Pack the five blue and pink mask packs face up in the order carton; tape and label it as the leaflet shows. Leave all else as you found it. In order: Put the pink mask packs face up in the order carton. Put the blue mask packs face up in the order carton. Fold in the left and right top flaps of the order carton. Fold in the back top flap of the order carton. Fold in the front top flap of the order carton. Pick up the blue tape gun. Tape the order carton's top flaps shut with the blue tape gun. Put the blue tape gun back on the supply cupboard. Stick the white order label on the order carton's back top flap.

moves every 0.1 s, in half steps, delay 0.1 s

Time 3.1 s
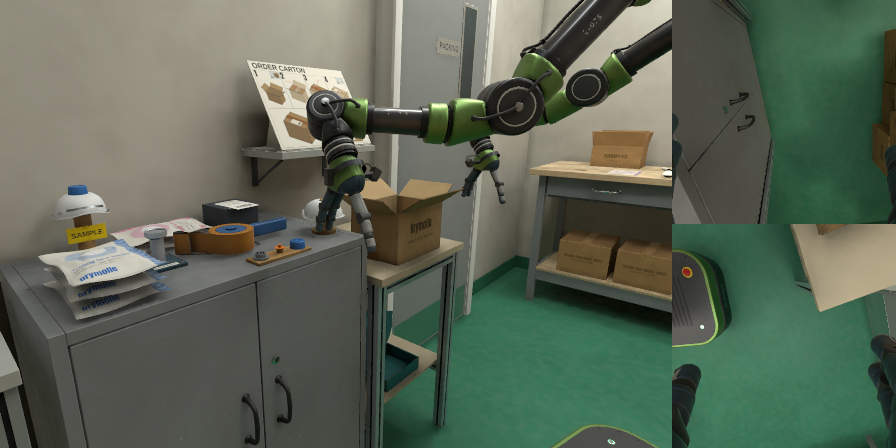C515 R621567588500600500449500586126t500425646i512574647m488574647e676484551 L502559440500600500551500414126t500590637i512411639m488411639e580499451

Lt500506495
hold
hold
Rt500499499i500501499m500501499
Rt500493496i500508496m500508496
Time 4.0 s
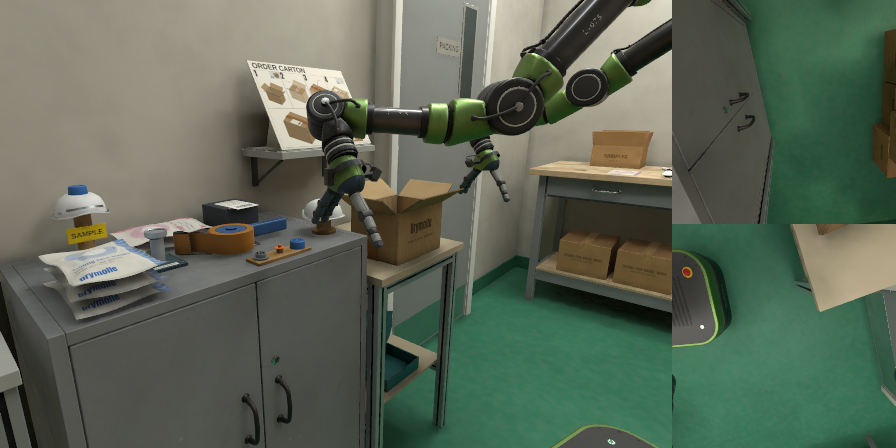C515 R621567588500600500449500586126t500406634i512593636m488593636e676484551 L502559440500600500551500414126t500603627i512398629m488398629e580499451

hold
Rt500498498i500502498m500502498
hold
R499494506501496507500t500501501i500499501m500499501 L504498511504498506500t500499501i500501500m500501500
R496490512504494511500t500504503i500497502m500497502 L501502543512496517500t500496503i500503502m500503502
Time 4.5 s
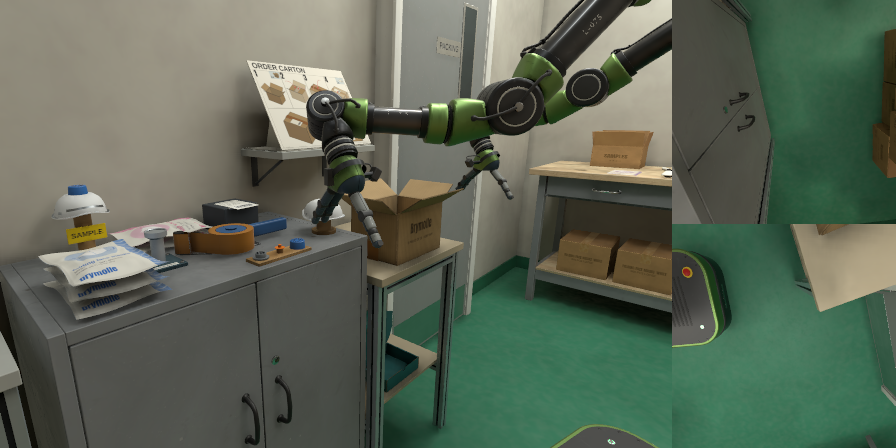C515 R621567588500600500449500586126t500398627i512602629m488602629e676484551 L502559440500600500551500414126t500603627i512398629m488398629e580499451

R498492513502494510500t500501501i500499501m500499501 L502506562517496524500t500499501i500501500m500501500
R502494505t500503503i500497503m500497503 L502504553512496520500t500497502i500502501m500502501
Rt500499499i500500499m500500499 Lt500501499i500499499m500499499
Ri500500499m500500499
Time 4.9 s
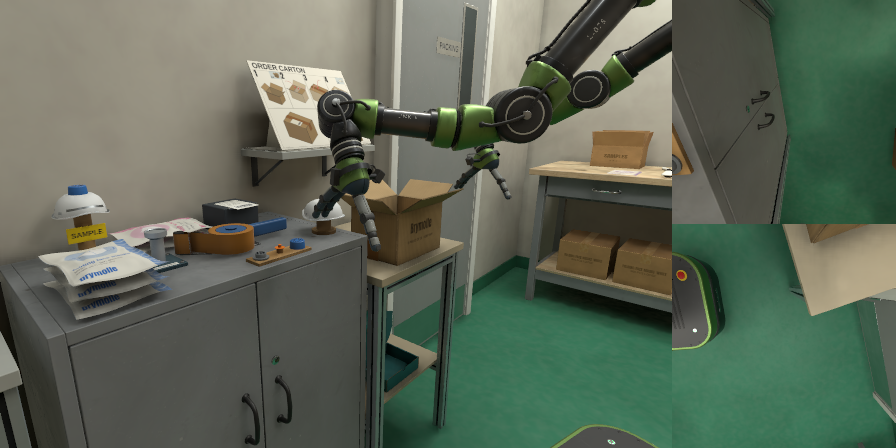C515 R620566590496600501446497584126t500400630i512600631m488600631e678485551 L502559448490599507553511416126t500600629i512400630m488400630e585502452

Ri500501499m500501499
L503500499502500501500
hold
hold
